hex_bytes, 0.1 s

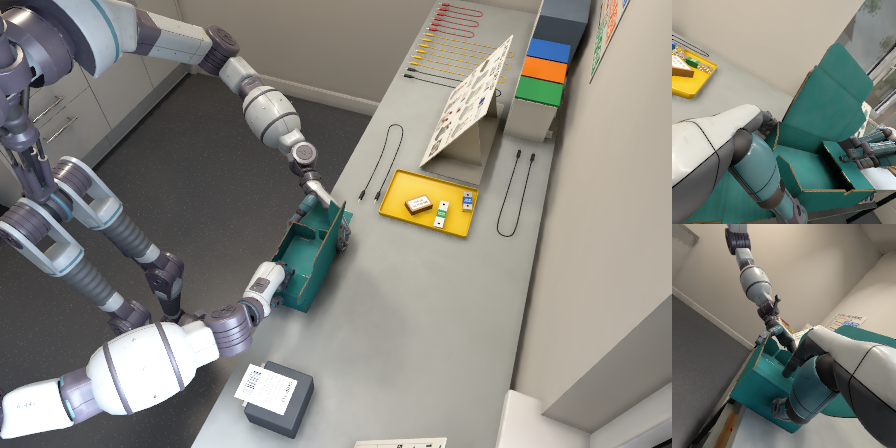R -146 1034 608, 27 89 36, 34 -44 83, 25, tips 22 27 153, 22 90 155, 8 54 93. L -78 1068 783, -33 41 -85, -93 1 36, 119, tips 21 13 150, 30 -138 146, 6 -137 151. Base. Camera 1878, -1 79 61, 100 1 0

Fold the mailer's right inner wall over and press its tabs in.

7FE7ED8258A482E7FCD7C8008367F48007C37F38018067E780080080080080080008B800800800800800800800800800800800800
